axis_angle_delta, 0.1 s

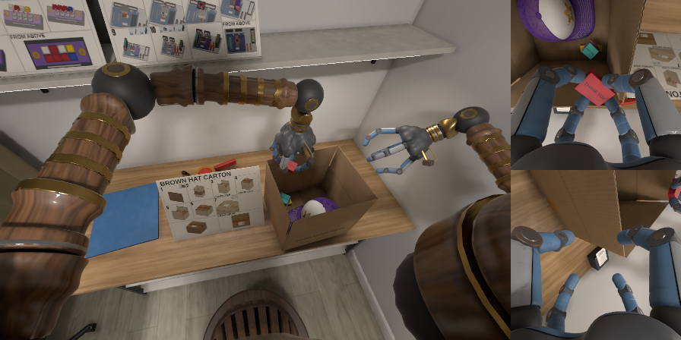R 552 -585 317, 23 67 -71, 84 24 50, 99, tips 0 -60 179, 59 0 179, 0 59 179, -60 0 179. L 559 -228 343, 4 3 -100, -76 65 -1, 37, tips 0 28 179, 37 0 180, 0 -29 179, -36 0 180. Base. Camera 111 -20 907, 61 -11 -78, -18 -98 0

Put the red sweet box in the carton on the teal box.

right position: 0.0 0.0 0.0; gripper: 10.0; thumb: 0.0 0.0 0.0; index: 0.0 0.0 0.0; middle: 0.0 0.0 0.0; ring: 0.0 0.0 0.0
left position: 0.0 -1.1 -6.2; rotation: -0.76 -0.65 -0.11 0.7; gripper: 2.2; thumb: 0.0 -0.9 -0.5; index: -2.0 -0.2 -0.7; middle: 0.0 1.8 -1.0; ring: 2.0 -0.2 -0.7
base: 0.0 0.0 0.0
